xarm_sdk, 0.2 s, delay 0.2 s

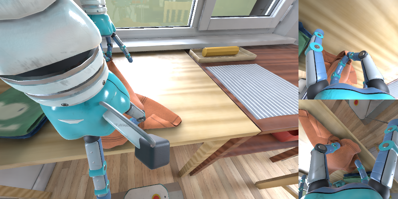R 270 43 76, 20 1 -98, 1 100 1, 56, tips 0 -35 123, 97 0 108, 0 34 123, -95 0 110. L 541 79 89, 0 0 -100, 97 -25 0, 0, tips 0 4 120, 76 0 122, 0 -5 118, -78 0 121. Base. Head -8 45. Camera 158 -11 253, 70 -10 -71, -14 -99 0
right.set_servo_cartesian([270.3, 43.2, 75.6, 179.4, 11.6, 179.3])
right.set_gripper_position(376)
right.move_thumb(0.0, -34.8, 123.0)
right.move_index(96.7, 0.0, 108.1)
right.move_middle(0.0, 34.4, 123.2)
right.move_ring(-95.2, 0.0, 109.5)
left.set_servo_cartesian([541.0, 79.2, 88.8, -180.0, -0.2, 75.3])
left.set_gripper_position(0)
left.move_thumb(0.0, 4.1, 119.6)
left.move_index(75.6, 0.0, 121.7)
left.move_middle(0.0, -5.1, 117.9)
left.move_ring(-78.3, 0.0, 121.1)
base.move(0.0, 0.0, 0.0)
head.move(-8.0, 45.0)

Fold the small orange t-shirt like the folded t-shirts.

right.set_servo_cartesian([273.6, 44.4, 43.4, 179.9, 11.5, 179.4])
right.set_gripper_position(364)
right.move_thumb(0.0, -33.8, 123.0)
right.move_index(96.9, 0.0, 108.4)
right.move_middle(0.0, 33.4, 123.2)
right.move_ring(-96.4, 0.0, 108.2)
left.move_thumb(0.0, -18.4, 99.7)
left.move_index(75.7, 0.0, 121.6)
left.move_middle(0.0, 24.1, 89.9)
left.move_ring(-78.2, 0.0, 121.2)
head.move(-8.2, 44.9)
